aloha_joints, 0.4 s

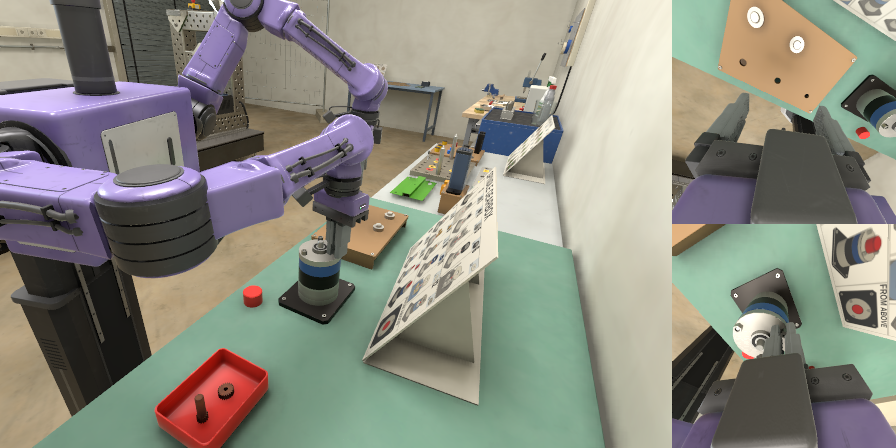R joints 94 15 91 87 57 112 155, 487 17 133, 0 0 -100, 87 -49 0, 9. L joints 160 20 3 103 -4 -70 28, 491 310 197, 0 0 -100, 0 -100 0, 94. Torso joints 742. Base. Camera 562 -557 488, -12 88 -46, 98 17 7
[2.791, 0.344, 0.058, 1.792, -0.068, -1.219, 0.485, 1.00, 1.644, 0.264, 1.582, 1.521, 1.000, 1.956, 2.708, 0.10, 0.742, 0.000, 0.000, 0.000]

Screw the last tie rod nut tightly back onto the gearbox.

[2.791, 0.343, 0.059, 1.792, -0.067, -1.219, 0.486, 1.00, 1.643, 0.265, 1.581, 1.522, 1.000, 1.957, 2.708, 0.20, 0.742, 0.000, 0.000, 0.000]
